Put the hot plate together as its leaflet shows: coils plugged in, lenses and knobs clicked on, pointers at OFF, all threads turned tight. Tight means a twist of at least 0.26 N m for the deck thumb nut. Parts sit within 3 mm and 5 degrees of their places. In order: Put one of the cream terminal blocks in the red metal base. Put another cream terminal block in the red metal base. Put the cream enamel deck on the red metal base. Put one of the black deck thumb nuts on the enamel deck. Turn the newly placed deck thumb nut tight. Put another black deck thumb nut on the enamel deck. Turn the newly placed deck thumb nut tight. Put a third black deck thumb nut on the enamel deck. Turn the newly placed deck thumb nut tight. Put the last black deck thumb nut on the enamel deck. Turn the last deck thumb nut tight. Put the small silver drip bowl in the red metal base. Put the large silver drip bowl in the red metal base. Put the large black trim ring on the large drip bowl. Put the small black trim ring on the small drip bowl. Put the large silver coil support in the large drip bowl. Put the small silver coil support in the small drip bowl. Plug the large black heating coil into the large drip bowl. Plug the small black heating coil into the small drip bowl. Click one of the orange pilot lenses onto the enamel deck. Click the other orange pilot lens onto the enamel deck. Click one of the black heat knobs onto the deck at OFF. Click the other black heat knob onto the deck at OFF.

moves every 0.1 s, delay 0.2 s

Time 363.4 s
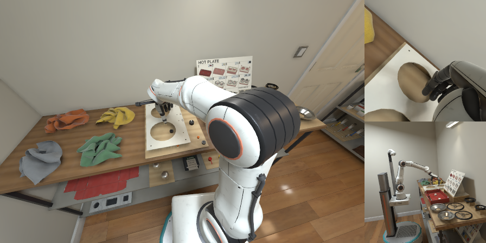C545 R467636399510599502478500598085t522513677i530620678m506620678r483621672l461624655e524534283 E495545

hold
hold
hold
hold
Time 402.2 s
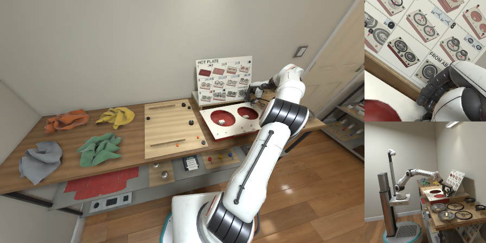C545 R625632432501600500478501598025t521543676i534589678m509591678r486557594l470556584e576562317 E495545

R526501509
R504500512
R481498508
R469498499
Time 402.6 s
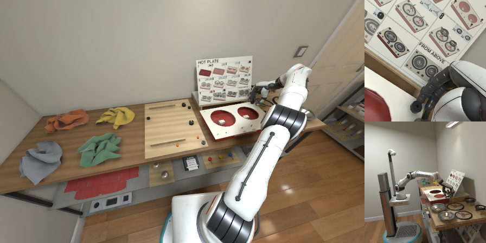C545 R634633435500600499478501598025t521544677i534591678m509589678r486557594l470556584e582575323 E495545

R473498487t502501500
R483499482t504504499
R507498487
R528499499
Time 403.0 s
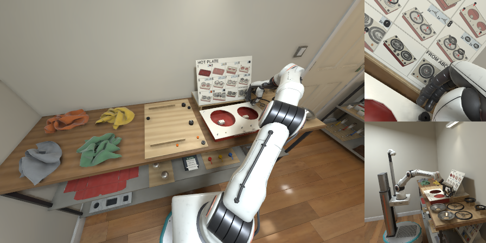C545 R625632434501600499478501598026t520542677i534589678m509589678r486557594l470556584e577565320 E495545

R537500506
R521501510m499495498
R499500512
R478499506i499497499m500501500
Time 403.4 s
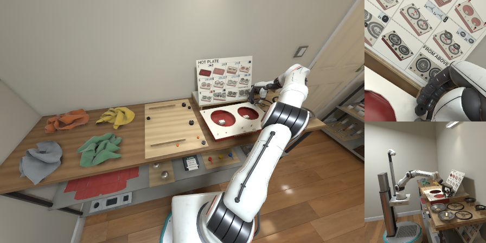C545 R634632434501600499478501598026t522544676i535593679m509590678r486557594l470556584e583574322 E495545

R469498497
R476498495t503501500i500501500
R489498498t504504500i500501500
Rt501502500
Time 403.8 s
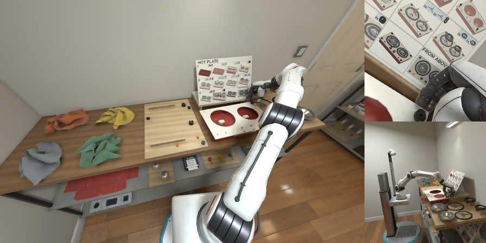C545 R626632436501600499478501598027t520540677i533589678m509590678r486557594l470556584e577566321 E495545

hold
R499499499
hold
R498499495
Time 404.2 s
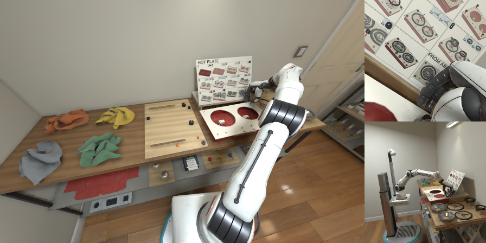C545 R625632435501600499478501598025t522544677i533590678m509590678r486557594l470556584e577566320 E495545

R497499486
R505498484
R522498495t499499500
R535499505m500496499
